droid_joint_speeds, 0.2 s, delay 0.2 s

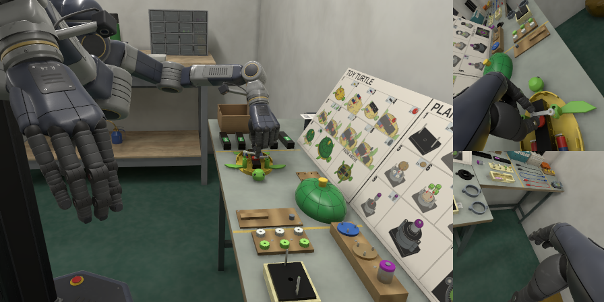R joints -32 81 55 105 -65 -97 -35, 494 -316 245, 0 0 -100, 89 -45 0, 96, tips 15 -12 123, 21 106 124, 4 106 125, -13 107 122, -28 104 102. L joints 58 67 -72 66 96 -74 -58, 558 306 51, 1 -5 -100, -53 85 -5, 0, tips 16 -35 124, 17 -56 126, 6 -44 68, -10 -41 61, -21 -41 55. Torso joints 496. Camera 755 -599 436, -28 88 -38, 95 32 3

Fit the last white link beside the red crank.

[0.00, 0.00, 0.00, 0.00, 0.00, 0.00, 0.00, 0.00, 0.000, 0.000, 0.000, 0.000, 0.000, 0.000, 0.000, 0.000, 0.000, 0.000, 0.000, 0.000, 0.000, 0.000, 0.000, -0.02, 0.00, 0.01, -0.04, 0.02, -0.03, -0.05, 1.00, 0.000, 0.000, 0.000, 0.000, 0.000, 0.000, 0.000, 0.000, 0.000, 0.000, 0.000, 0.000, 0.000, 0.000, 0.000, 0.000]
